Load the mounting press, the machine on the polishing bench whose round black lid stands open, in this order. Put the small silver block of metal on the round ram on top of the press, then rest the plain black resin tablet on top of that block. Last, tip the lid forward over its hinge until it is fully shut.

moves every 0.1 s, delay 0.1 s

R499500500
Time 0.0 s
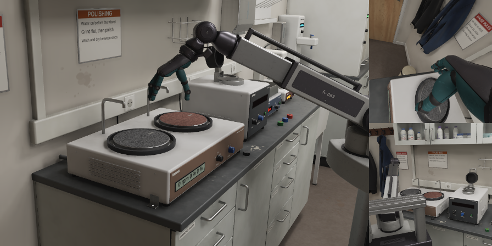C518 R490583570500600499404500474093t515490622i521603619m504605623r487605619l472601598e539542584

Rm500499500
Ri498500500m500485501r500493502l500498501
Ri496500500m500461494r500464501l501481507
Ri495500500m501442477r501442485l504457503
Rm502448466r503439464l509439482
Rm502470470r504461461l509451468
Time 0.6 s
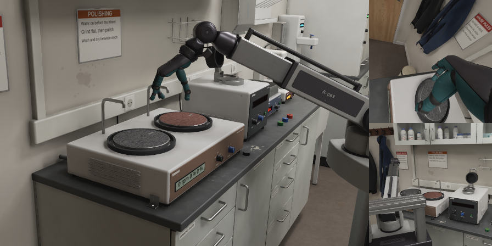C518 R490583570500600499404500474075t515490622i517603619m505556611r487559615l474571605e539542584

Ri499500500m501489483r503483472l507474470
Rm501497493l503493484
Rr500498494
R502502507500501500500t500504500i500497501l501499497
R506506517500503500500t500508500i500494502r500500498
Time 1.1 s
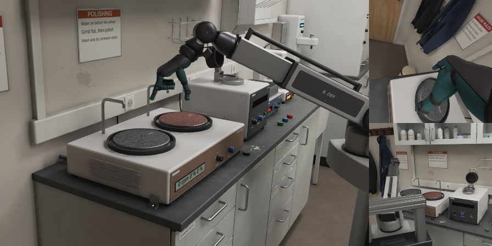C518 R490583570500600499404500474065t515490622i516603619m506537587r491531579l481533572e539542584

R512510530500505500500t500510500i500491503
R516513540500506500500t500511500i499490503
R518514546500508500500t500511500i499489502
R519515547501508500500t500511500i500489502
R519516548501508499500t500510500i500489501
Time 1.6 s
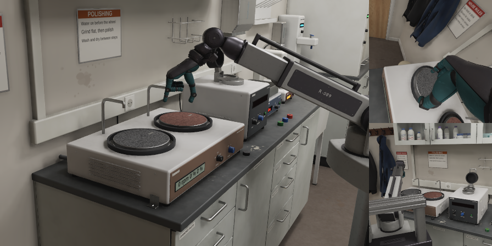C518 R499589592499600499401499486040t515507622i515587622m507536587r491531578l481532571e549549600

R519516548501508499500t500507500i500490501
R519515548501508500500t500506500i500490500
R519515548501509500500t500504500i500496500
R519516548501509500500t500505500i500495500
R519516547501508499500t500506500i500496500
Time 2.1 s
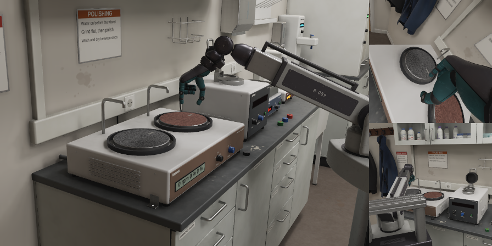C518 R508597616499600500400499500025t515516622i515576623m507536587r491531578l481532571e558555614

R519516548501508499500t500501499i500492499r500500499
R519515548501508500500t501518495i502477495m500499497r500499496l501500497
R519515547501508500500t500498500i500501500m499500500r500500499l501500500
R519516547501508500500t500499501m500500501r500500501
R518516547501508499500t500502500i500504501m500500501r500500501
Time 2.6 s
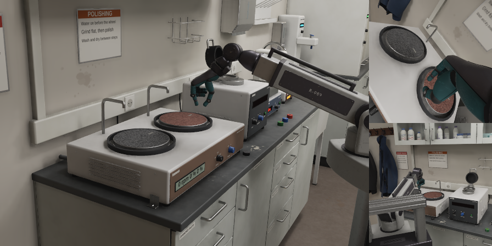C518 R518605642499600500401499514009t515525621i516564622m506536586r491531577l482532569e568563631

R519515547501508499500t500500501i500505501m500500501r500500501
R519516548501508500500
R519516547501508500500i499504500
R519516547501509499500t500499500
R518516546501508499500
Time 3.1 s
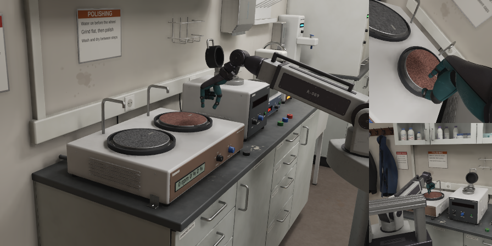C518 R529615670499600500405499531016t515523622i515571623m506536587r492531578l482532570e577571652

R518517547501508500500i500501500
R518519546501508500500
R516522545500509500500
R514527543500509499500
R511532539499508500500
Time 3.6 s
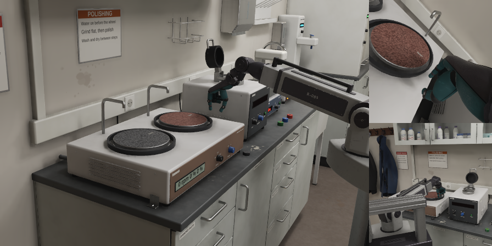C518 R537625693499600500410499543016t515523622i515572623m506536587r492531578l482532570e582578666

R508537532498507501500
R505535522498506501500
R502529512
R500518504500502500500
hold
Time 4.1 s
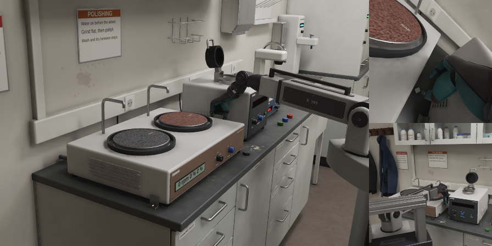C518 R541642706498600497415500552016t515523622i515572623m506536587r492531578l482532570e585592678

hold
R499500499
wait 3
R498499499
hold
R498500499
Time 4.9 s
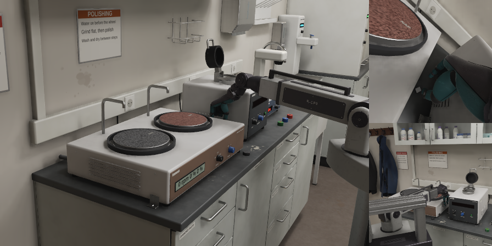C518 R541642706498600497415500553016t515523622i515572623m506536587r492531578l482532570e584593678

hold
R499500499
R499502499501501500500
R499511500502504499500
R499521501503508498500
R499527503503511498500
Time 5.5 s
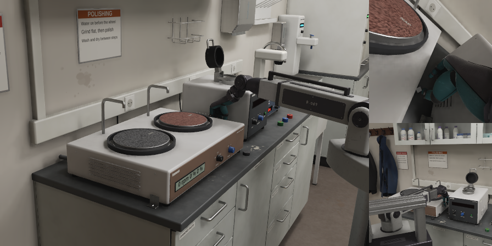C518 R540646706499600499417500556016t515523622i515572623m506536587r492531578l482532570e584595677

R499528503502513499500
R499527503501513499500
R500525503501511499500
R500522502501508500500
R499519500500505500500
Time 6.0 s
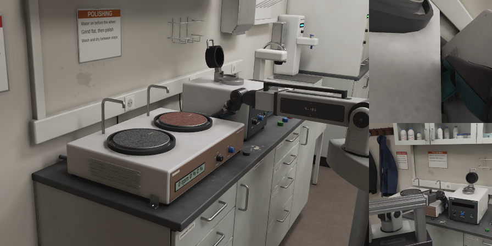C518 R541660708501600501431500572016t515523622i515572623m506536587r492531578l482532570e580606674

R499514500500503500500
R499509500
R499505499
R499504499
hold
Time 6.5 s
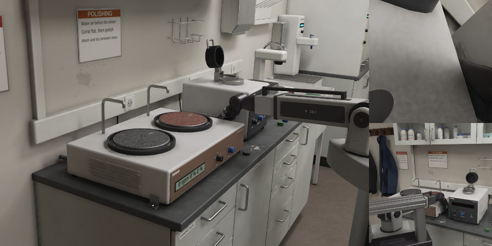C518 R541665708501600500434500575015t515524621i515572623m506536587r492531578l482532570e580612673

Rt500499501
Rt500500501i500499500
R499502500t500503501i500496500
R499501500
Rt500504500i500496500
Rt500505500i500495500
Rt500506500i500495500
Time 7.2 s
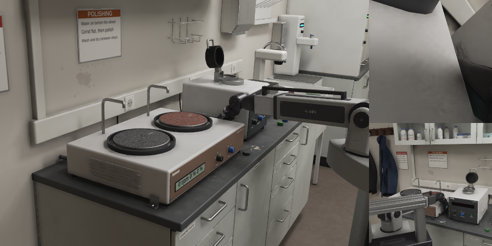C518 R541665708501600500434500575013t515524622i515568623m506536587r492531578l482532570e580611673

Ri500495500
Rt500506499i500495499
Rt501507499i501495499
Rt500507499
Rt501505499i500499500m500500499r500500499
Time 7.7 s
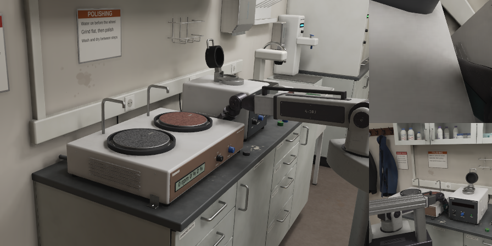C518 R541665708501600500434500575006t515527622i516561622m506536587r492531578l482532570e580611673

Rt501511497i501493499m500499497r500499497l501500498
Rt502516495i502487497m500498496r500499496l502499496
Rt502515495i502486496m500498496r500499496
Rt502518495i502485496m501498496r500499496l502499496
R499500500m501498496r500499496l501499496
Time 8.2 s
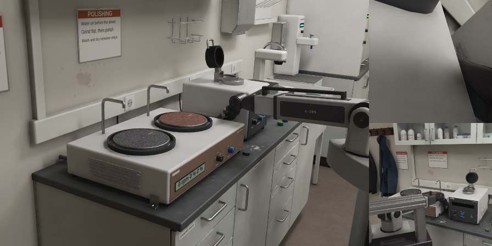C518 R541665708501600500434500575002t515529622i516560622m506534582r492530575l483531566e580611673

R499493500m500499496r500499496l501499496
R499484499t502518494m500499496r500499496l501499496
R498475497500501499500t503518494i502487496m500499496r500499496l501500497
R497471496500502498500m500499496r500499496
R496467496501503498500m500499496r500499496l500501498
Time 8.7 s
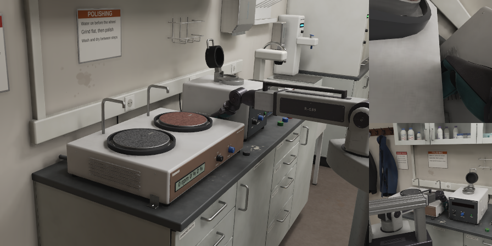C518 R540655708502600501435501576001t514529622i516559622m507532576r492528569l484530560e579603672

R495463495501503498500m500499496r500499496
R494459495500504497500
R494457495500505497500t504518494m500500497r500500497l500501498
R494452495500506497500
R494448496500508497500
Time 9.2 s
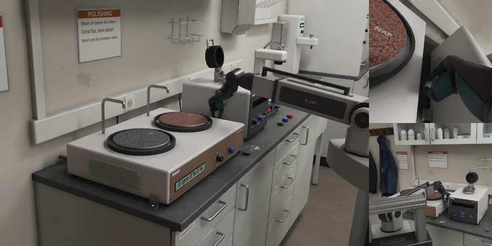C518 R538633706506600501442503581001t514529622i516559622m507532571r492528565l483531557e574584669

R495445499500511497500m500501498r500501498
R497447503500513497500
R500454508500516498500
R503462513500519500500
R505472518500520501500
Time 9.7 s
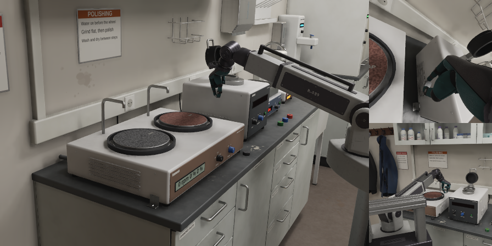C518 R538609707509600499462504592002t514529623i516559622m507532570r492529564l483531556e567565669

R507480521500520500500
R509484524501519500500
R511486527501519501500
R513489530501520501500
R513490531501520501500
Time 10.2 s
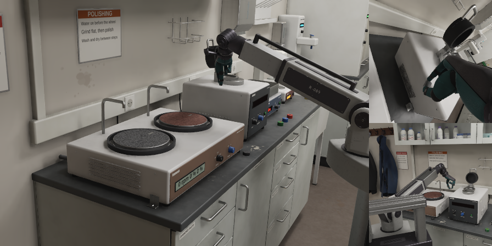C518 R542599721506600496497504600002t514529623i516559622m507532570r492529564l483531556e563555678

R514491533502519501500
R514492533502519500500t504519493i502488496
R514493532502519500500
R513493530502518501500
R514493530502518501500
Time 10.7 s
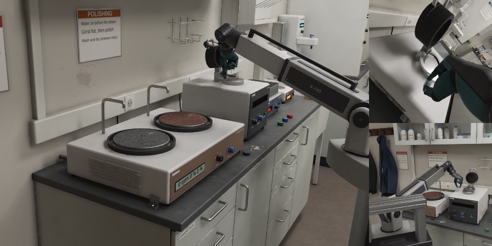C518 R551594740503600497536502593001t515531622i516561622m507533570r492529564l483531556e560551697

R514493530501518500500t503516495i502484496
R513493529501518500500
R511494526502516500500
R507500518502512500500
R504504510501507500500
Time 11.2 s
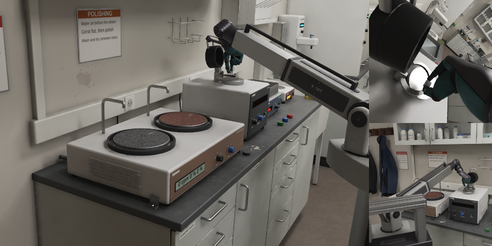C518 R557591754501600499560501580001t515530622i516559622m507533570r492529564l483531556e559548711

R501504504501503500500
hold
hold
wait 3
R499498498
hold
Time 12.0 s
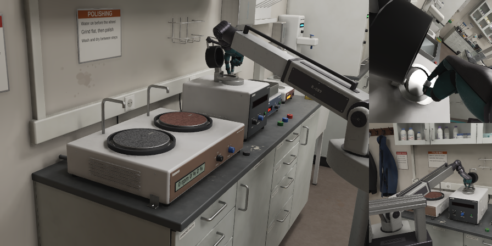C518 R557593757501600499564500577001t515529622i516559622m507533570r492529564l483531556e558550715

hold
R499501499
R501506502
R502511505
R501513504
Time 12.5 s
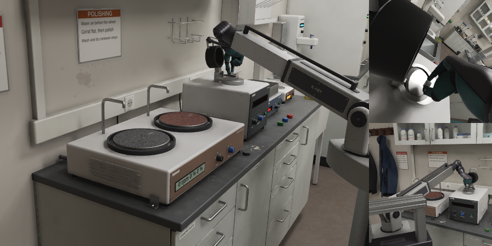C518 R558594757501600499564500577001t515529622i516559622m507533570r492529564l483531556e559552716

R500512502t502518494i502487496
R500509500
R500506499
hold
R499502499
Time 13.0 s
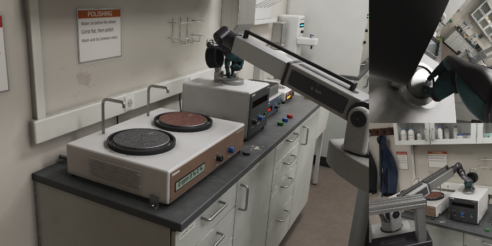C518 R558599758501600499564500577001t515530622i516559622m507533570r492529564l483531556e559555716

hold
hold
R499501499t501509497i501493498
Rt501500500i500499500r500500501
R499500499t500499500i500501500r500499500
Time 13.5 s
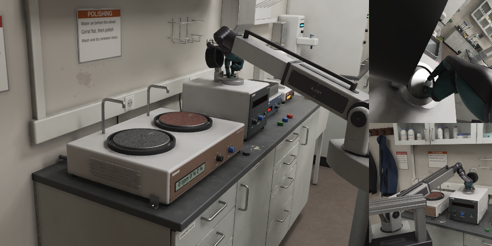C518 R558599758500600499564500577002t515530622i516561622m507533570r492529564l483531556e559555716

Rr500500499
Rt500498500r500500499
Ri499500500
Rt500494500i499504500m500500501r500500501l500500501
Rt500491500i499510501m500500503r500500504l500500502
Rt500489500i499511501m500502511r499502509l499500507
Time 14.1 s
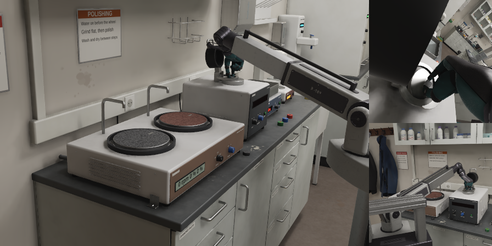C518 R558599758501600499564500577005t515528622i516563622m507533570r493528564l483531556e559555716

Ri500507501m500501507r499501507l500500510
Ri500502500m499502510r499502508l500501507
Rm499502507r500501503l500501504
Rm500502507r500501503l500501502
Rt501500500m500501503r500501503l500501502
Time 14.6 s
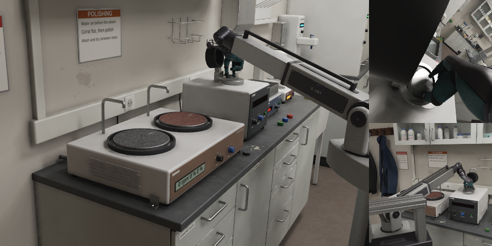C518 R558599758501600499564500577020t515518622i515571623m506535582r492530575l482532566e559555716

Rt500504500m500501503l500501505
Ri500497500m500501501l500500504
Rt501508499i501492499m500500498r500500497l500499500
Rt501507499i501493499m500498496r500499496l501499496
Rt500502500i500503500m500500501r499500500l500500501
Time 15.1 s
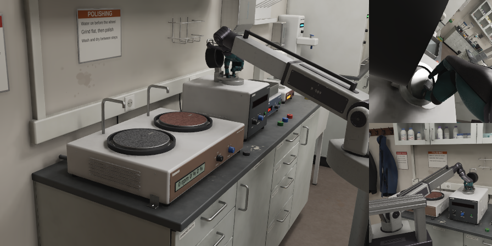C518 R558599758501600499564500577013t515523621i516566623m506536585r492531577l482532569e559555716

R499495498t499496501i499510501r500500502
R499487497500498500500t499493501i499512501l500501502
R500483495500495499500l500501502
R500485491500490498500
R500489487499486498500l500500501
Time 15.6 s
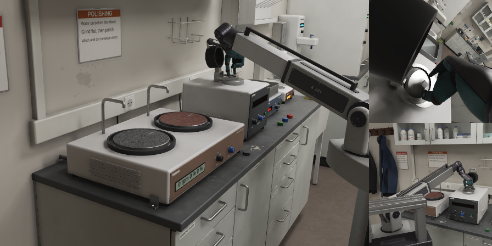C518 R559594757502600499560500580022t515519622i515577623m506536587r492531578l482532570e560552715

R501492485499483498500
R502494484500481498500
R502496483500480498500
R502496483500481498500
R502497484500481498500
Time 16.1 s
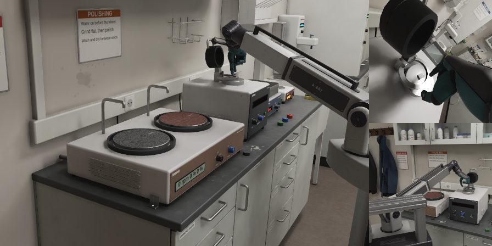C518 R560591749506600500527498596023t515518622i515577623m506536587r492531579l482532571e569549703

R502498484500481498500
R503499484500481498500
R503499485500481498500
R503500484500481498500
R503500484501481498500
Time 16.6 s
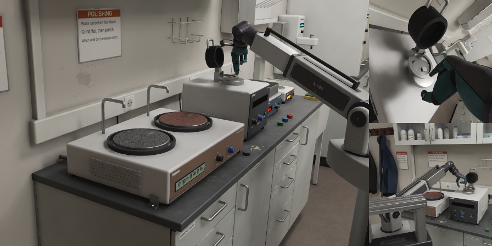C518 R562590741510599503491498600023t515518622i515577623m506536587r492531579l482532571e579549694

R504500484501481498500
R504501484501481498500
R504502484501481498500
R503502484501481499500
R504502484501481499500
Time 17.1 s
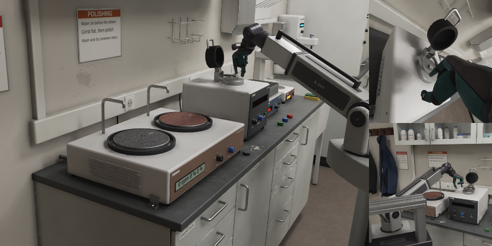C518 R565591734511599509460496592023t515518622i515577623m506536587r492531579l482532571e588551688

R504503484501481498500
R504503484501481498500
R504503484501481499500
R505503484501481500500
R505504484502481499500
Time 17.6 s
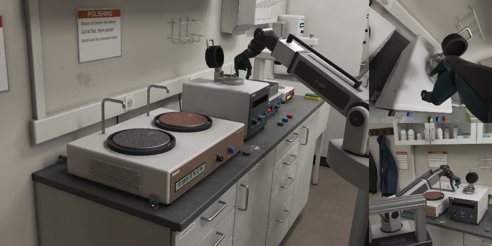C518 R568593725508598516428495569023t515518622i515577623m506536587r492531579l482532571e600553682

R504505483502481499500
R504506484501481499500
R505507484501481499500
R505507484501481500500
R505507484501481500500
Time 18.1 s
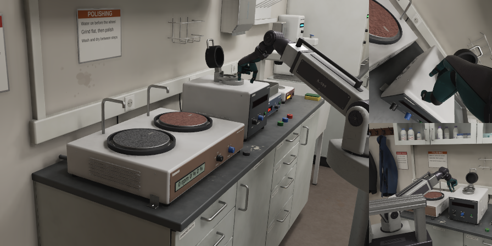C518 R571596717503598522408494539023t515518622i515577623m506536587r492531579l482532571e609557679

R504508485501481500500
R504509485502481500500
R505510485502481500500
R505511484501481500500
R505512484501481500500
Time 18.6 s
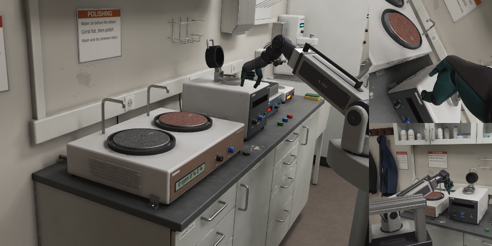C518 R574601709494597525400493504023t515518622i515577623m506536587r492531579l482532571e616562678

R505512485501481500500
R504513485502481500500
R504514485502481500500
R505515485501481500500
R505515485501481500500
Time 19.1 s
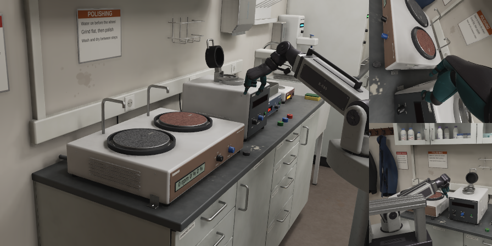C518 R577608702484595525405493469023t515518622i515577623m506536587r492531579l482532571e621568679

R504516484502480500500
R503517484502481500500
R503519485502481501500
R503520485502481501500
R503521485502481501500
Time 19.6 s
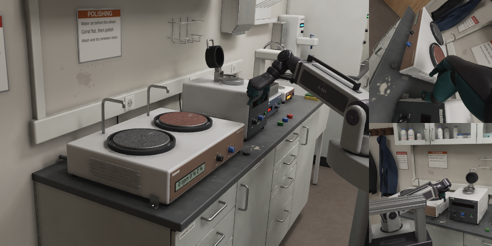C518 R579617694475594523420493440023t515518622i515577623m506536587r492531579l482532571e622575680

R502522484502481501500
R500523484502481501500
R499525484502481501500
R498527484502481501500
R496528484503481502500
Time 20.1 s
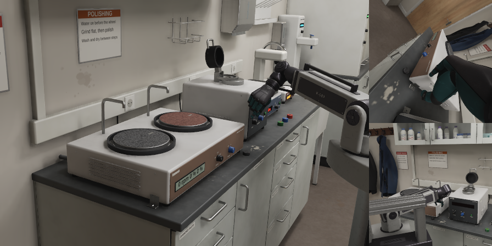C518 R580629686465592516446495416023t515518622i515577623m506536587r492531579l482532571e621585680

R494530482503481502500
R493532482503481502500
R492534483503481502500
R490537483503482502500
R491535486502485502500
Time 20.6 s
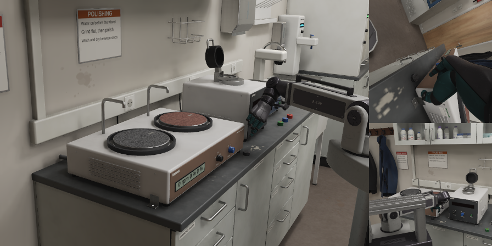C518 R576647676456590508479498402023t515518622i515577623m506536587r492531579l482532571e615598679

R493528490501490501500
R496518494501495501500
R498508497
hold
hold
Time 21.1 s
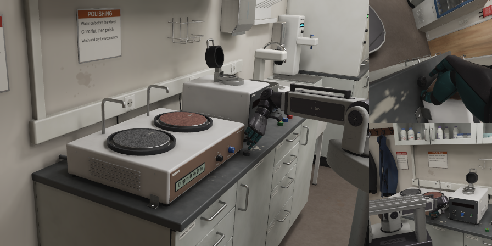C518 R574657673453588504492500400023t515518622i515577623m506536587r492531579l482532571e610608678

hold
hold
R499500500
R499500501
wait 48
R497504497500502498500
R495509494500505496500
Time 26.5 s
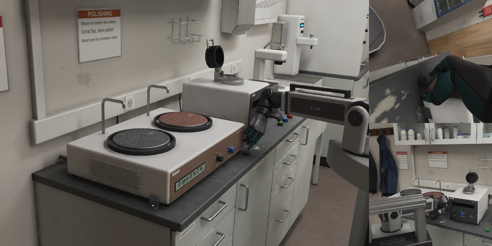C518 R574658673454589504491500400023t515518622i515577623m506536587r492531579l482532571e610608678

R494512494499506496500
R495513496499505498500
R497512497
R499509498
R499505499
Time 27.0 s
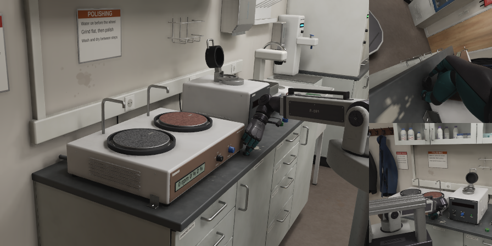C518 R572664671458591507484500401023t515518622i515577623m506536587r492531579l482532571e609613675

hold
Rt501500500
R499501500500500499500
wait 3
Rt502499500
hold
Rt501503500i500488499
Rt501504500i501487499
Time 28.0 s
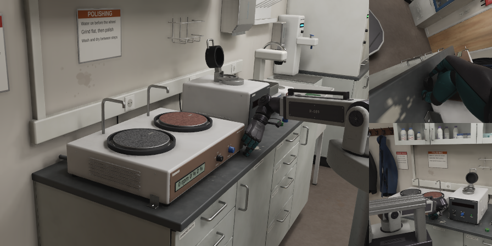C518 R572665671459591507484500401023t514518622i515577623m506536587r492531579l482532571e608613675

hold
Rt501504500i500497500
Rt501504500
Ri500499500
Rt501505500i500497499
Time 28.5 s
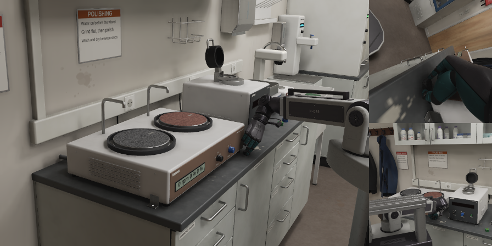C518 R572665671459591507484500401015t514521622i515565623m506536587r492531579l482532571e608613675

Rt501506500i500496499
Rt502504500i500498500
Rt502509498i501493499m500499498r500500497l501500498
Rt503515496i502487497m500498496r500499496l502499496
Rt503516495i502485496m500498496r500499496
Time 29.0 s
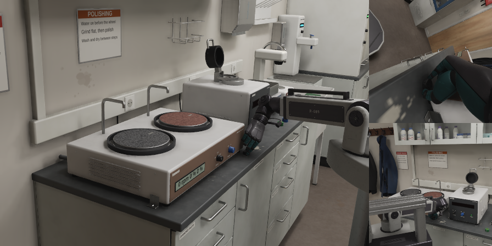C518 R572665671459591507484500401013t513522622i515564622m506536587r492531578l482532570e608613675

Rt503516495i502485496m500498496r500499496l502499496
Rt503516496m500498496r500499496l501499496
Rt503514497i502488497m500498496r500499496l501499496
Rt503512498i502490498m500499496r500499496l501499496
Rt503514497i502488497m500499496r500499496l501500496
Rt503515496i502486497m500499496r500499496
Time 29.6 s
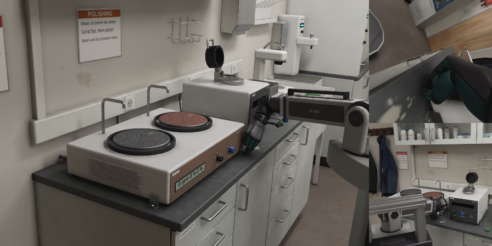C518 R572665671459591507484500401009t513524622i516563622m506532577r492529570l484530560e608613675

Rt503516496i502485496m500499496r500499496
Rm500499496r500499496l500501498
Rr500500496
Rm500500497
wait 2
R501492500t504516496m500501498r500500497
R504482501499501500500
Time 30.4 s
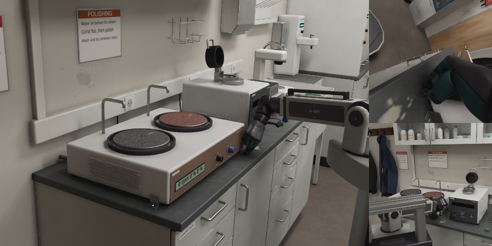C518 R572664671459591507484500401009t514524622i516563622m507532572r492528566l483531557e608613675

R514473506497502501500t503512497i501491498
R524468512495503501500t502510498i501492499r499501498
R530463518494506502500t501512497i501491498
R531461521494508502500t501513497i501488497
R525458523495511501500t501514496i502486496
